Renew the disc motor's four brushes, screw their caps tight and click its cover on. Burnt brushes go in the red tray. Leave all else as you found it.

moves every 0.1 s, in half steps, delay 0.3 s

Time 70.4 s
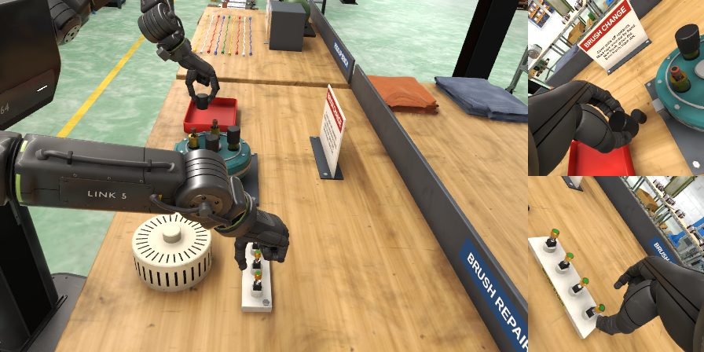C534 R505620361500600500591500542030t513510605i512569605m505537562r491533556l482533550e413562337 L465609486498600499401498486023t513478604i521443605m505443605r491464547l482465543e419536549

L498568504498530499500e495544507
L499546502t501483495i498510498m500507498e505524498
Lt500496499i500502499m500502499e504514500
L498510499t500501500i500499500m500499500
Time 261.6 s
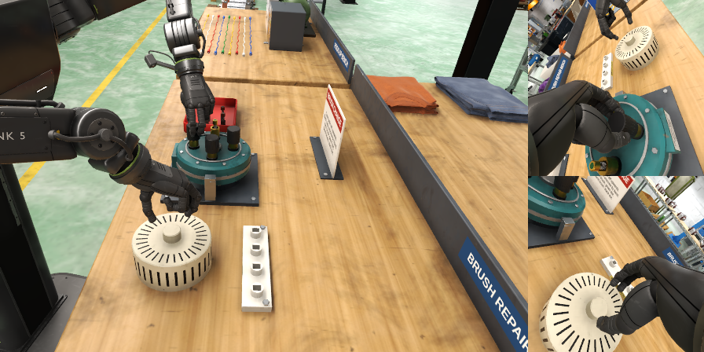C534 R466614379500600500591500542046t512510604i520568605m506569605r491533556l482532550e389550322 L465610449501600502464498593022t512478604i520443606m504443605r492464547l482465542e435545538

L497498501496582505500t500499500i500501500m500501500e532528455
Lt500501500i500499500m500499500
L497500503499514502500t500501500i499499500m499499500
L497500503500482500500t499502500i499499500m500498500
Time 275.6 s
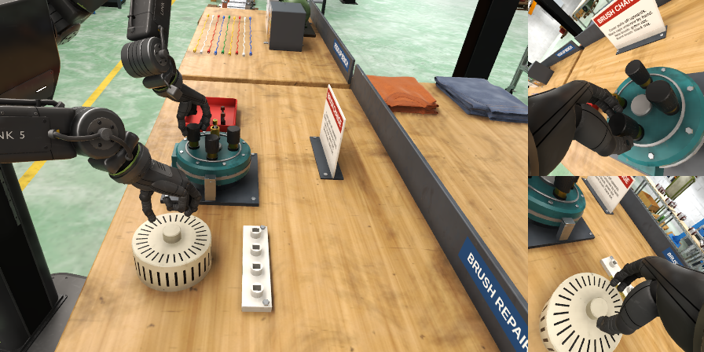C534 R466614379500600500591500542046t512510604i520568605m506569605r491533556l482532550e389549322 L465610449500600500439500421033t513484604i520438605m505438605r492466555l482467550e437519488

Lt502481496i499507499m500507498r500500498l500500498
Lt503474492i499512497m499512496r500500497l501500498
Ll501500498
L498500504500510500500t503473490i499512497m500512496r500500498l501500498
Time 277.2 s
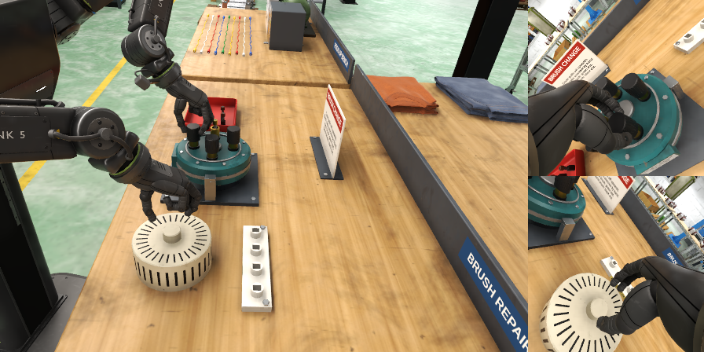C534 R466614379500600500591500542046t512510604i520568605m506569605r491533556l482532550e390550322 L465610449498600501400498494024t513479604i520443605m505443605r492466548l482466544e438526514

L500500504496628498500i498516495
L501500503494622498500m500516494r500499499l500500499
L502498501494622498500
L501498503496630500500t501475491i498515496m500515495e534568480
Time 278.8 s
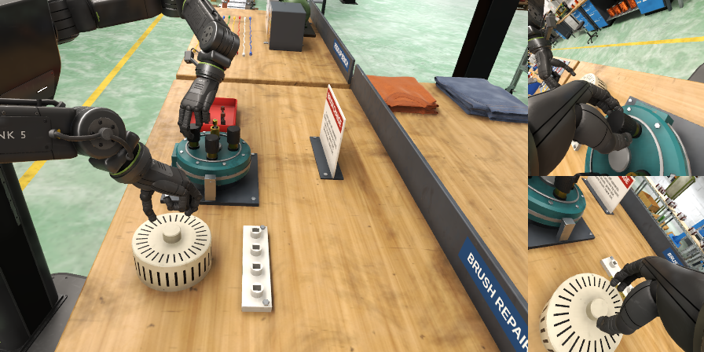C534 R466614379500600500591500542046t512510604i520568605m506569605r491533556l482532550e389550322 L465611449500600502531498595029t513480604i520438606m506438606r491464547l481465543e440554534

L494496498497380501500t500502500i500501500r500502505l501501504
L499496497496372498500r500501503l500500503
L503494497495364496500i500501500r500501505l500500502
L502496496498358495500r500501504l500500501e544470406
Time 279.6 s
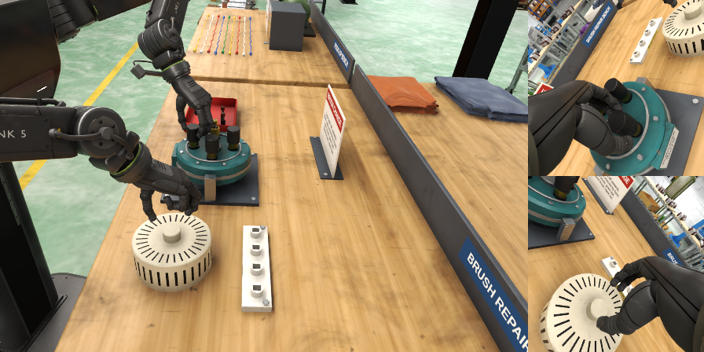C534 R466614379500600500591500542046t512510604i520568605m506569605r491533556l482532550e389550322 L465611449498600500408498540035t513484604i520437605m506437605r491466553l481466547e439542531

L498496504503352497500l500500501e465424325
L498494504503352497500t500496500i500504500m500505500l501501502e466456347
L499496502503352499500e473482367
L498496499502374501500t500496500i500504500m500505500e476492392
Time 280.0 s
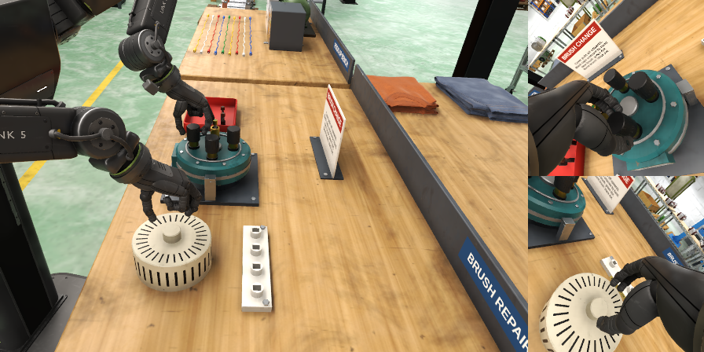C534 R466614379500600500591500542046t512510604i520568605m506569605r491533556l482532550e389550322 L465611449498600499408498460035t513484604i520437605m506437605r491466555l482466548e440525503

L499498497500418500500t500501500i500504500m500505500
L498498499500480500500i500504500m500505500
L497498501500550500500i500504500m500501500
L497498503500604500500i500504500e487476540
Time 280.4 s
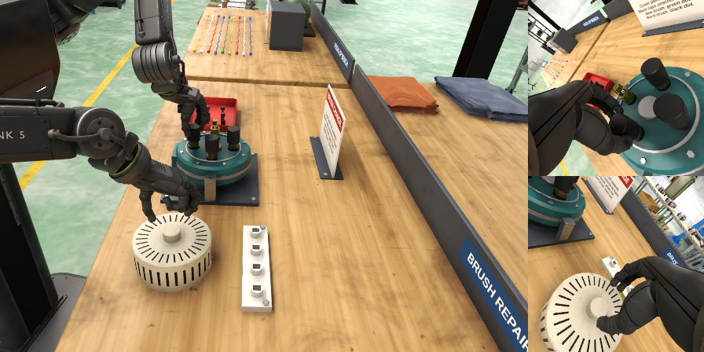C534 R466614379500600500591500542046t512510604i520568605m506569605r491533556l482532550e389549322 L465611449500600500467500406029t512483605i520441605m506442605r491466555l482467550e435519480

L496500500499634502500i500504500e505488582
L496500500499644502500t501489498i499504499m500506498e523510622
L496500498497644501500t502477494i498509497m499512495r500500498l500500498e526522641
L496500498498646499500t503469489i498515494m499516493e526546660
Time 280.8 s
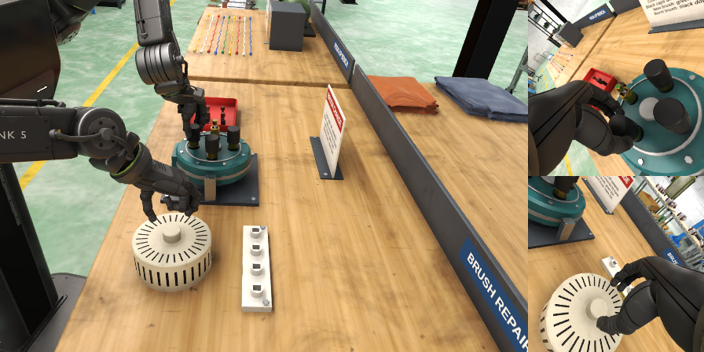C534 R466614379500600500591500542046t512510604i520568605m506569605r491533556l482532550e389550322 L466611449500600500458500409028t512484604i520445605m506443606r491466555l482467550e433516479

L496498498498646499500r500500497l501500498e526580682
L496498500498646499500i498517494m500516493l501500498e518616696
L496498500498644499500r500500498e502634687
L497498503496636498500r500500498l500500498e485612645
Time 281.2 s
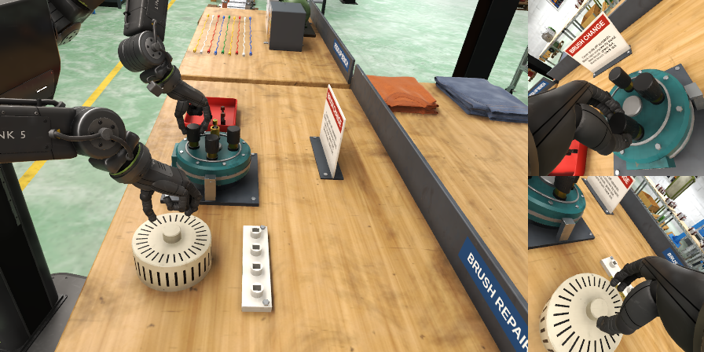C534 R466614379500600500591500542046t512510604i520568605m506569605r491533556l482532550e389550322 L465611449499600500408499460023t513481604i520444605m505446605r491466554l482467549e436519500

L497498503496616498500e478578599
L495498502498598499500r500500498l500500498e483552562
L495500502498588499500
L497500503497584501500t505472490m498518492r500499498l500499498
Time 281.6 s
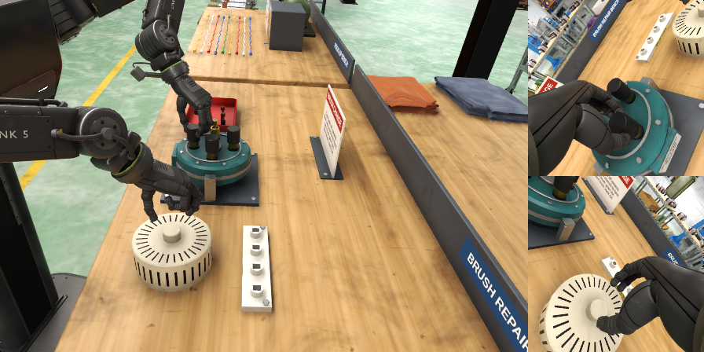C534 R466614379499600500591500542046t512510604i520568605m506569605r491533556l482532550e389550322 L466611449499600501414498550023t511479604i521445605m506445605r492466551l483467546e437537530

L497500503497582501500
L497500503499582502500
L497500503499582502500r500499499l500499499
L497500503499582502500
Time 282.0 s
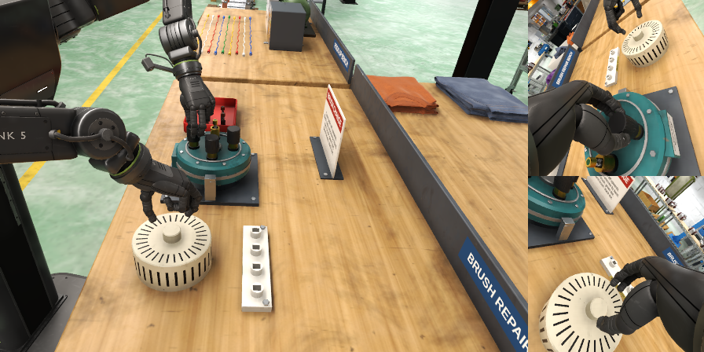C534 R466614379500600500591500542046t512510604i520568605m506569605r491533556l482532550e389550322 L465611449500600501453499588023t511479604i521444605m507444606r492466549l482467544e435544538

L496500505498582504500
L494500504499584502500e532538466
L494500504499584502500t499473489r500499499l500499500
L491500505499576502500
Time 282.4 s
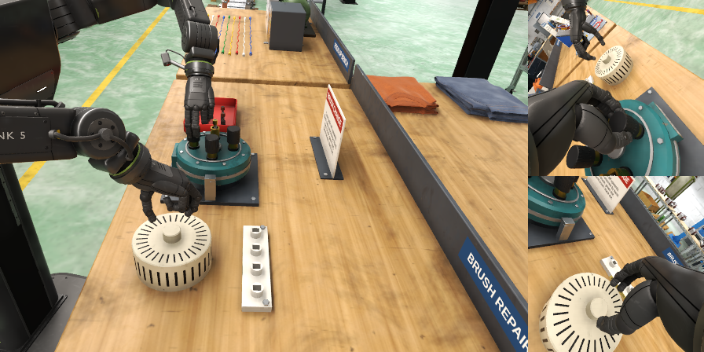C534 R466614379500600500591500542046t512510604i520568605m506569605r491533556l482532550e389550322 L466611449501600501497499600023t515479604i521444606m506445606r492465548l482466543e437551538

L496498505500498500500
L496498505500472500500t495473489i497519493
hold
hold
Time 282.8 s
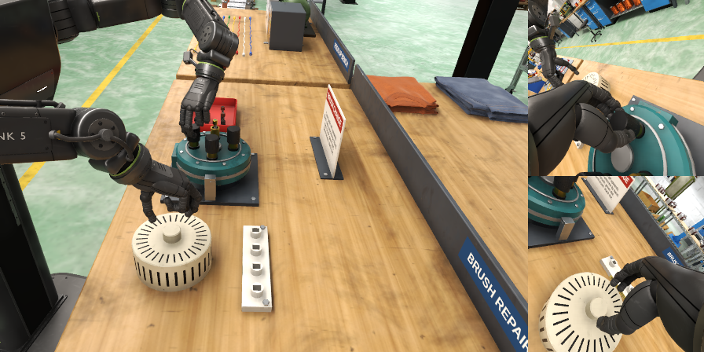C534 R466614378500600500591500542046t512510604i520568605m506569605r491533556l482532550e389549322 L466611448502600500542500591022t518479604i521443606m505446605r492464547l482465543e442556533

hold
L498498504501522503500e513502479
L498498504502544505500
L498498504502562505500t497473490
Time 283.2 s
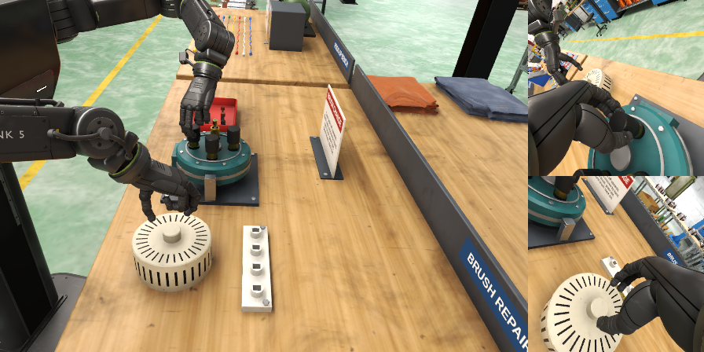C534 R466614379500600500591500542046t512510604i520568605m506569605r491533556l482532550e389549322 L466611448502600499531500595022t515479604i520443606m506445606r492464547l482465543e440556535

L498498504502564505500
L498498506501548503500
L495498507t494473489m500515492
hold
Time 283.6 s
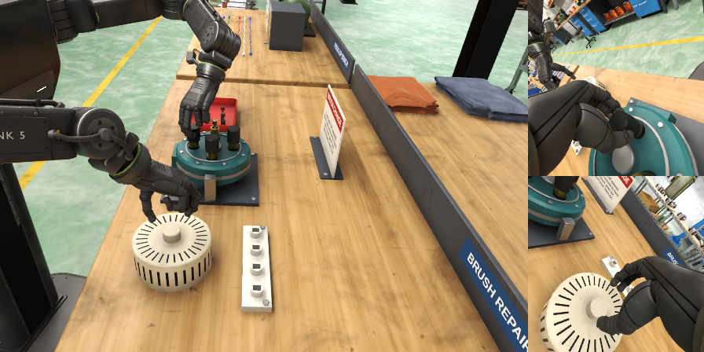C534 R466614379500600500591500542046t512510604i520568605m506569605r491533556l482532550e389549322 L466611448502600500544500590022t517479604i520443606m505445606r492464547l482465543e443557531

L494498510501504503500t501476491i498520493m499514493
Lt508482494i498520493m498514493
Lt512482494i498516495m498512494
hold
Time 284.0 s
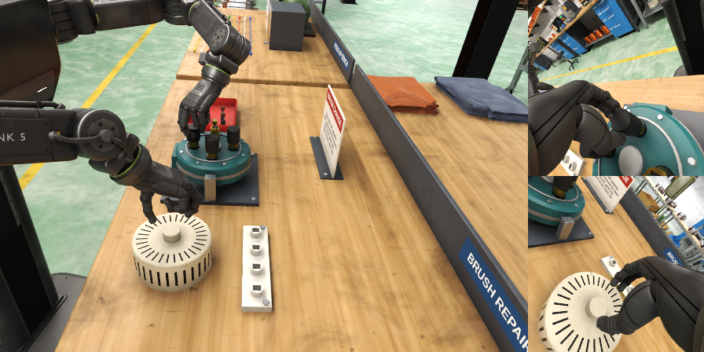C534 R466614378500600501591500542046t512510604i520568605m506569605r491533556l482532550e389549322 L466611447501600500565500576015t505472602i520443605m506448605r492464547l482465543e445559527

L495496513501502503500t506491498i498509498m500505498
L493494512502506501500t500501500i500501500m501499501e504494491
L493488512502510501500t500502499i500500499m501498500e505492487
L494478510502512501500t500502499i501500499m501498499e506490485
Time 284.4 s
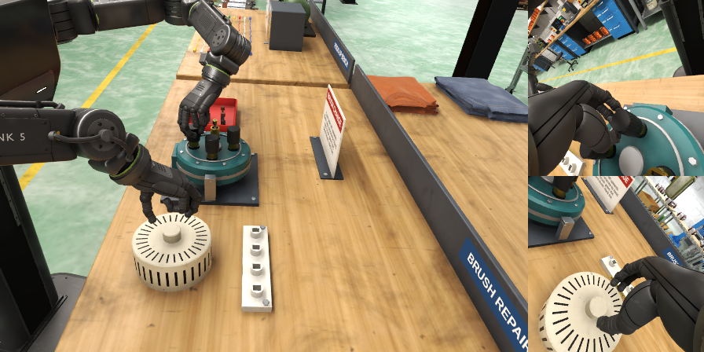C534 R466614378500600500591500542046t512510604i520568605m506569605r491533556l482532550e389549322 L466611447501600500566500575009t503469601i520443606m504451604r492464547l482465543e445559527

L492466508501504503500t501502500i500501499m501499499e500484494
L495452507499486502500t501502500i500500499m501501498
L501444518499462502500t505511503i499494500m501494499r500500501l500501503
L512442538499438502500t507513503i499492500m501490499r500502505
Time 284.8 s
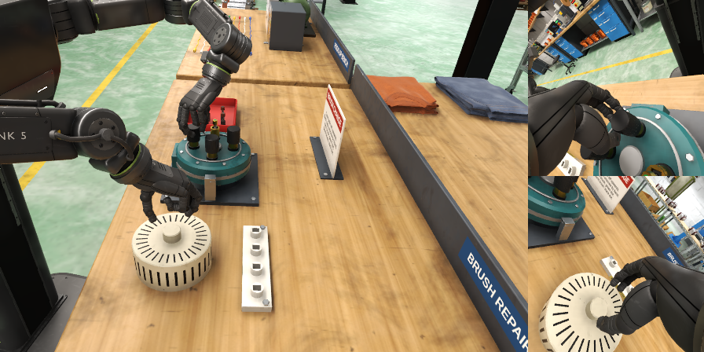C534 R466614379500600500591500542046t512510604i520568605m506569605r491533556l482532550e389549322 L466610448501600500569499573018t501472601i521439606m504444606r492464547l482465543e445558526

L525454569499418502500t508511503i499496500m500491500r500501504e444478583
L538472601499406502500l501501504e425488601
L544490623500398500500t504503501r500502503l500501503e412500606
L547502630500396500500r500502503l500500502e409512599
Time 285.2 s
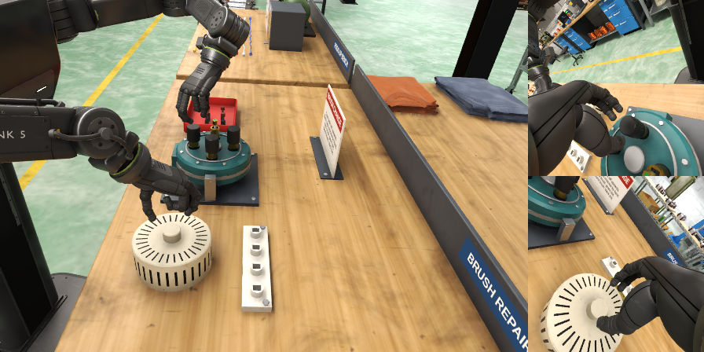C534 R466614379500600500591500542046t512510604i520568605m506569605r491533556l482532550e389550322 L467601451501600500556500583032t506481603i520435605m505438605r492465549l481465545e442554531

L546516623500394500500l500500501e413518585
L541532610500394500500r500499502l501501502e422522567
L534552590500394500500
L526574572500394500500
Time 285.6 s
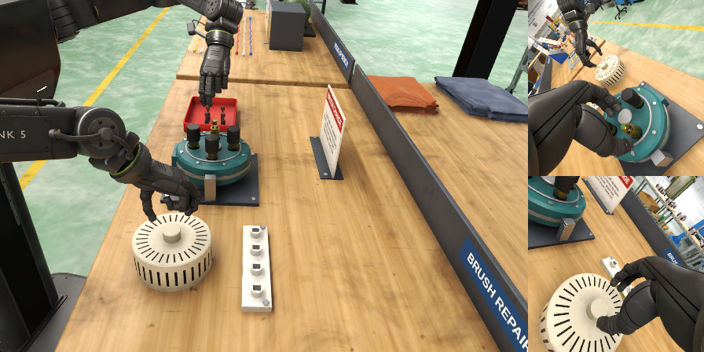C534 R466614379500600500591500542046t512510604i520568605m506569605r491533556l482532550e389550322 L474598469500600500503500600040t512487605i520434605m505434605r492467553l482466548e429553548

L518592551503396499500
L510608532503400499500
L505604515501414498500
L500586504499432497500
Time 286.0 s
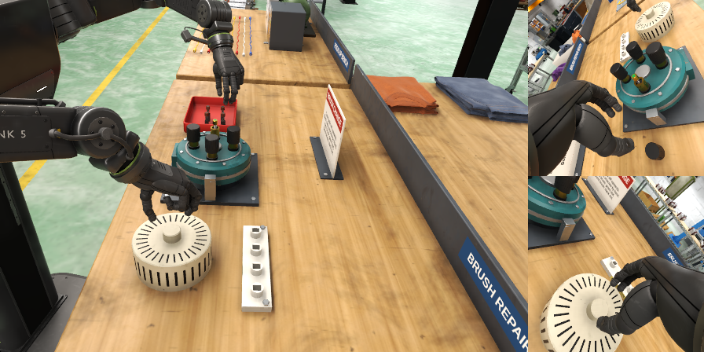C534 R466614379500600500591500542046t512510604i520568605m506569605r491533556l482532550e389550322 L480606486499600500445500584041t512487605i520434605m505434605r492466555l482467550e416558558

L498558499499456497500
L497532497
L497512497501490498500
L498502499
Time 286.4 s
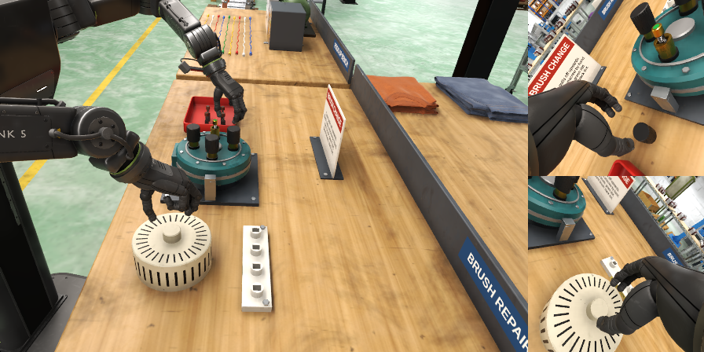C534 R466614379500600500591500542046t512510604i520568605m506569605r491533556l482532550e390550322 L482623490499600500411499546041t512487605i520434605m505434605r492466555l482467550e416562559

hold
hold
hold
hold
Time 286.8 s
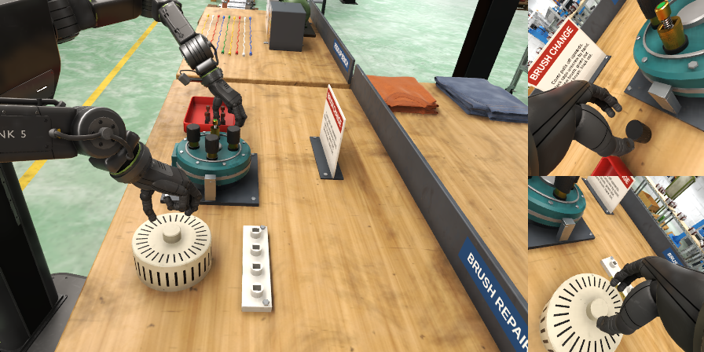C534 R466614379500600500591500542046t512510604i520568605m506569605r491533556l482532550e389550322 L482627490500600500407500536041t512487605i520434605m505434605r492466555l482467550e418563558

L496500498
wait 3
L495512496
L493526495e512500492
L495540496
L496542498
L498538499
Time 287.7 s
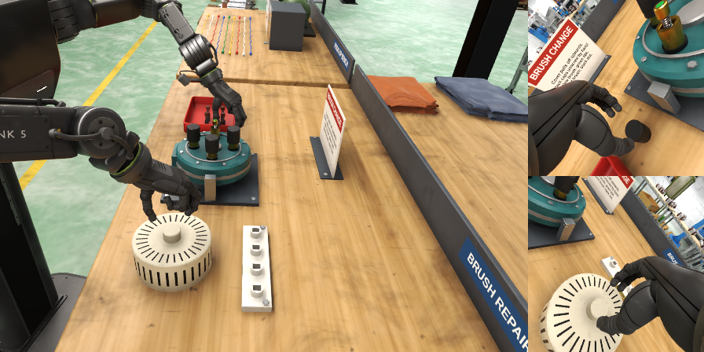C534 R466614379500600500591500542046t512510604i520568605m506569605r491533556l482532550e389550322 L482627489500600500407500536041t512487605i520434605m505434605r492466555l482467550e418563558

L497530501t500497500i500502500m500502500
Lt500495500i500505500m500504500
L498508499500500500500t500495500m500504500
Lt500495500i500504501m500504501
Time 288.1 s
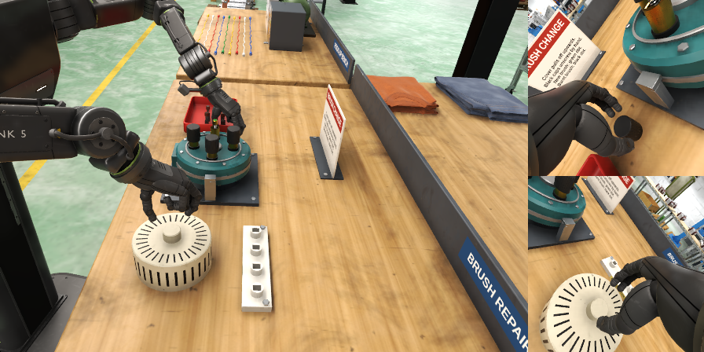C534 R466614379500600500591500542046t512510604i520568605m506569605r491533556l482532550e390549322 L481633489500600500407500536041t512487605i520434605m505434605r492466555l482467550e420564557

L498500499t500495500i500504501m500504501
Lt500495500i500505500m500505500
Lt500495500i500507500m500506500
Lt500498499i500503499m500501499
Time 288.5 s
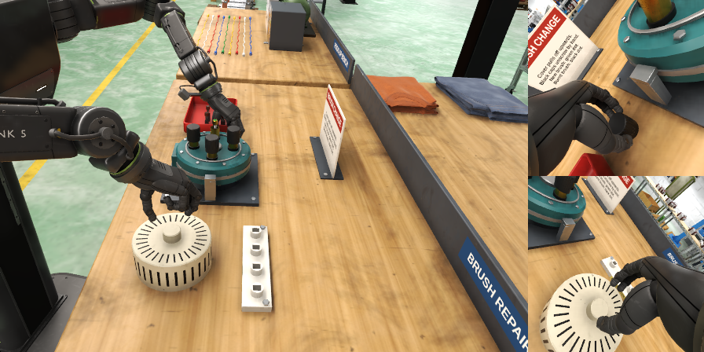C534 R466614379500600500591500542046t512510604i520568605m506569605r491533556l482532550e390549322 L481637489500600500407500536031t512482605i520439605m505438605r492466555l482467550e421565556

Lt501488497i499507498m500505498r500500499l500500499
L497488501500496500500t502477492i499510496m500509496r500500497l500500498
L498470499500488500500t503472489i498514495m500512495
L498438499500472500500i498514496l501500498
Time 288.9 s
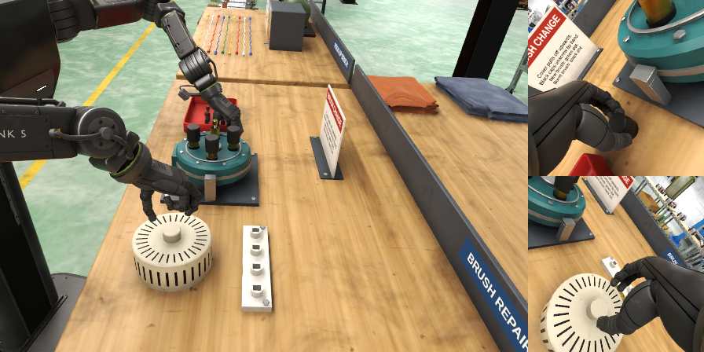C534 R466614379500600500591500542046t512510604i520568605m506569605r491533556l482532550e390549322 L481637489500600500407500536026t512480605i520443606m505442606r492466555l482467550e421565556

L498406499500452500500i498515496r500500498l501500498
L498380495500434500500t504474491r500500498e518460482
L495364487500418500500m499513495r500500498l500500498e537440463
L491364470500410500500e556402434
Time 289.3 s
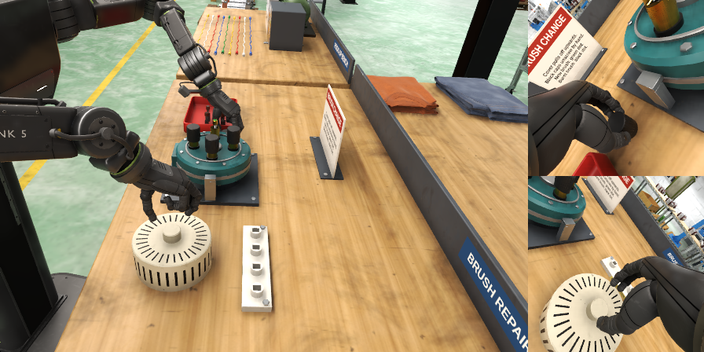C534 R466614379500600500591500542046t512510604i520568605m506569605r491533556l482532550e390549322 L481633489500600500405500530023t512478604i520443605m505442605r492466553l482467548e420564556

L489374450500406500500t503474490r500500498l500500498e563344392
L485392431502404501500e556300341
L482410412504400500500e538290295
L481436401505404498500i497515495m501512496r499499498l500499499e520326276
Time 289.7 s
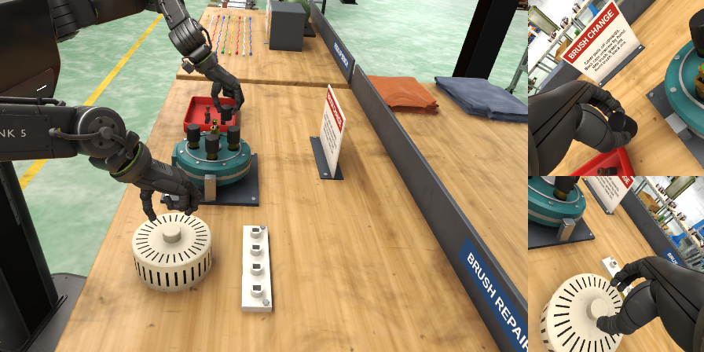C534 R466614379500600500591500542046t512510604i520568605m506569605r491533556l482532550e390549322 L481612487500600499401499488023t513478604i521443606m504442605r492466550l483467546e424555552

L479462396503414497500e510380283
L481496410501426498500e506432310
L486532436500436500500e511474344
L491554464500446500500e518506388
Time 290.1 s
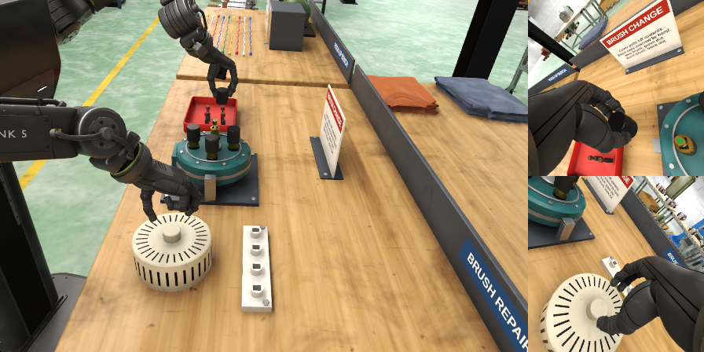C534 R466614379500600500591500542046t512510604i520568605m506569605r491533556l482532550e390549322 L479597474499600499421499438023t513477604i521443606m504442605r492466549l482467544e432524524

L495560485500456500500e526524428
L497548497500470500500r500499499l500499499
hold
hold
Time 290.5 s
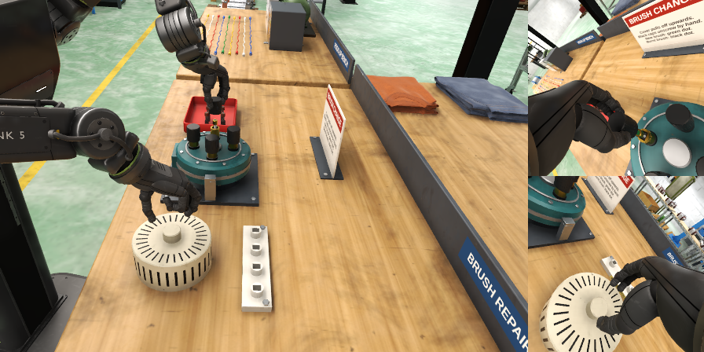C534 R466614378500600500591500542046t512510604i520568605m506569605r491533556l482532550e390549322 L476600461500600500451500413023t512478604i520443606m505442605r491466548l482466544e434516496

hold
hold
hold
hold
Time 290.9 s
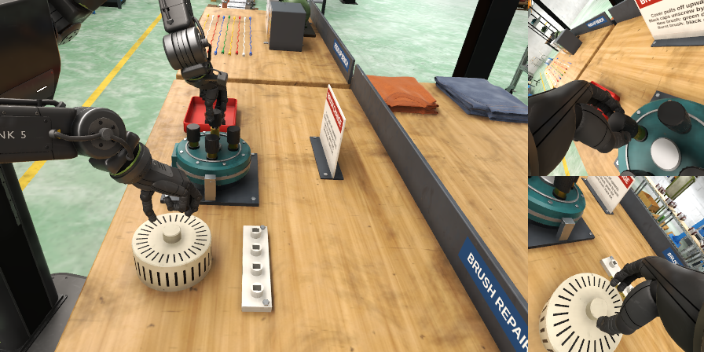C534 R466614379500600500591500542046t512510604i520568605m506569605r491533556l482532550e389549322 L476606460500600501463500407023t512478604i520443606m505442605r491465547l482465543e437519492

hold
hold
L498498504
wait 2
L499502502
L499506502
L499510502
L499512502
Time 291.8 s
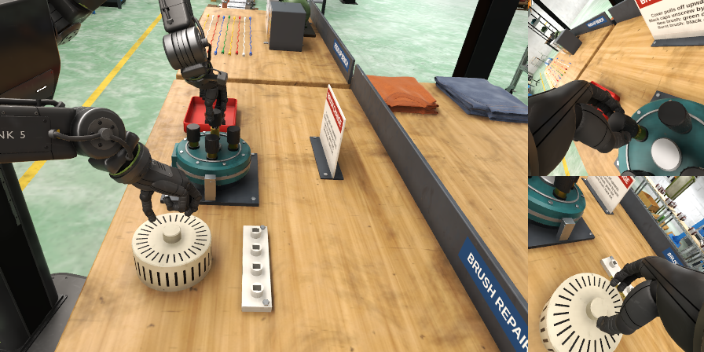C534 R466614379500600500591500542046t512510604i520568605m506569605r491533556l482532550e389549322 L476606460500600500463500407023t512478604i520443606m505442605r491465547l482465543e437519492

L499512502
L499512502
L497512503
L497512503
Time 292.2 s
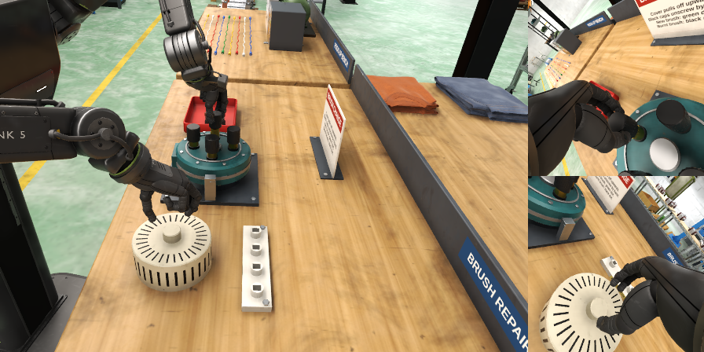C534 R466614379500600500591500542046t512510604i520568605m506569605r491533556l482532550e389549322 L476607460500600501463500407023t512478604i520443606m505442605r491465547l482465543e437520491

L498510504
hold
L498498504t504474490r500499500
hold
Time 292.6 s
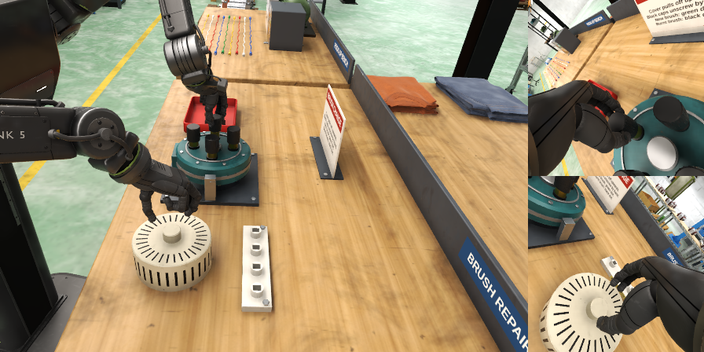C534 R466614379500600500591500542046t512510604i520568605m506569605r491533556l482532550e389549322 L476610460500600500463500407023t512478604i520443606m505443605r491465547l482465543e438521491

hold
hold
hold
hold
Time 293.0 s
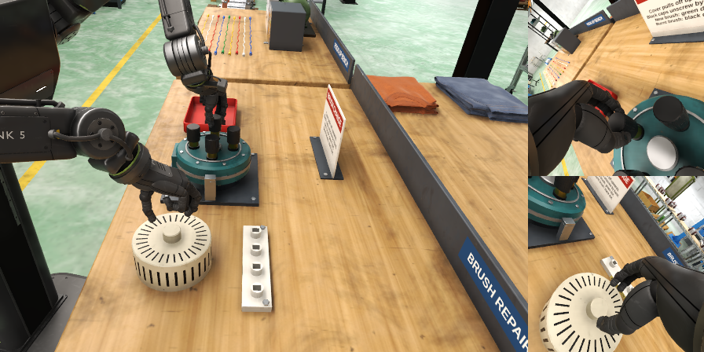C534 R466614379500600500591500542046t512510604i520568605m506569605r491533556l482532550e390549322 L476610460500600501463500407023t513478604i520443605m505443605r492464547l482465543e438521491

hold
L500498504498506499500
L500498504498546499500
L500498504500590500500
L498498504500626500500e485488587
L498498504500640500500e496524635
L499500502499646502500e504568677
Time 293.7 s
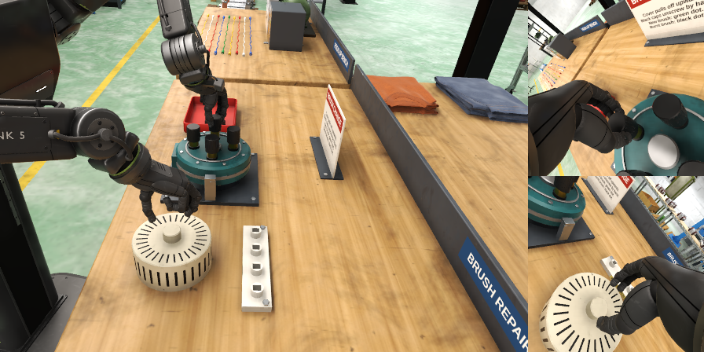C534 R466614378500600500591500542046t512510604i520568605m506569605r491533556l482532550e389549322 L476610460500600500452500412023t513478604i520443605m505443605r492464547l482465543e438520492

L500500500498646499500e502612698
L497498501498646499500e487634692
L499498502497644497500e473638664
L498500504499642497500
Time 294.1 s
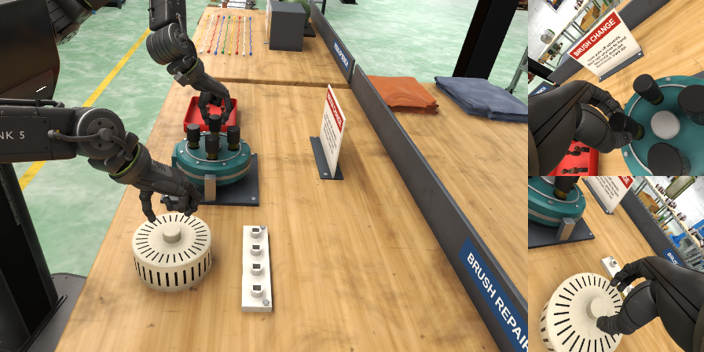C534 R466614379500600500591500542046t512510604i520568605m506569605r491533556l482532550e390549322 L476610460498600500404499472023t514479604i520443605m505444605r492464547l482465543e436522511

L498500504499638497500
L498500504498634499500e479546545
L499498502496630498500
L499498502496630500500
